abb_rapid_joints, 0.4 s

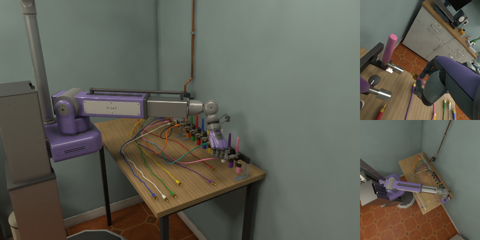R joints 37 89 159 -27 -78 67, 555 -469 113, 1 13 -99, -19 -97 -13, 0, tips 19 38 106, 19 56 103, 7 33 71, -8 29 64, -17 31 57. Torso joints 693. Base. Camera -190 -1332 742, 49 79 -36, 85 -53 0
MoveAbsJ [37.0,89.4,159.2,-27.3,-78.1,66.9], vmax, fine, tool0;
g_MoveTo 0.0;
Set_thumb [19.1,37.7,105.6];
Set_index [19.3,56.4,102.7];
Set_middle [6.9,32.9,70.8];
Set_ring [-7.6,29.0,64.1];
Set_little [-17.4,30.7,56.7];
Set_torso [693.5];
Set_base [0.0,0.0,0.0];

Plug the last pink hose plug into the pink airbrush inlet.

MoveAbsJ [36.7,88.3,164.3,-27.2,-75.6,65.5], vmax, fine, tool0;
Set_thumb [22.0,63.5,81.6];
Set_index [25.0,35.4,84.2];
Set_middle [6.8,32.9,70.9];
Set_ring [-8.5,29.7,63.8];
Set_little [-16.4,30.7,57.7];
Set_base [0.1,0.0,0.0];
